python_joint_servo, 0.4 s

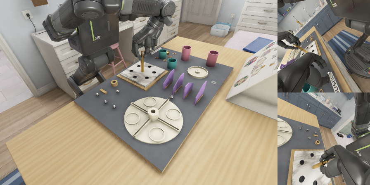R joints 122 1 -111 76 -50 113 16, 417 1 1002, 1 -1 -100, -61 -79 0, 7, tips 13 36 124, 24 58 125, 6 58 125, -10 42 57, -21 41 51. L joints 77 70 -63 131 109 -70 -31, 315 205 934, 0 0 -100, 0 100 0, 30, tips 15 -24 124, 24 -70 125, 6 -69 125, -10 -40 66, -21 -39 60. Torso joints 231. Base. Camera 841 -497 1341, -51 55 -66, 76 65 -5
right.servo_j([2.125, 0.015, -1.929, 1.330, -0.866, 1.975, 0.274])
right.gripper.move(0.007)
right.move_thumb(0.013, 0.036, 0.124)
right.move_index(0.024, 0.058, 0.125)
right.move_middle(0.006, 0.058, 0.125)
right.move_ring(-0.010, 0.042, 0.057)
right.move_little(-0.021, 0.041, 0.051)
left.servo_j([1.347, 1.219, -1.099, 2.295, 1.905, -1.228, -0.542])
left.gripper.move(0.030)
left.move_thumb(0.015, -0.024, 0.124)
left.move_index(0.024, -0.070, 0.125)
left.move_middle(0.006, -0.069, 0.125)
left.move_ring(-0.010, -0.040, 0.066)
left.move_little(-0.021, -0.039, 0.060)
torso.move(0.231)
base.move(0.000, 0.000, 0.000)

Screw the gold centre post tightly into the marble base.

right.servo_j([2.083, 0.192, -1.948, 1.281, -0.520, 1.726, 1.058])
right.gripper.move(0.000)
right.move_thumb(0.017, 0.047, 0.121)
right.move_index(0.023, 0.053, 0.124)
right.move_middle(0.006, 0.054, 0.123)
right.move_ring(-0.010, 0.042, 0.056)
left.servo_j([1.352, 1.219, -1.096, 2.296, 1.909, -1.232, -0.538])
left.move_thumb(0.015, -0.025, 0.125)
left.move_ring(-0.010, -0.041, 0.066)
torso.move(0.230)
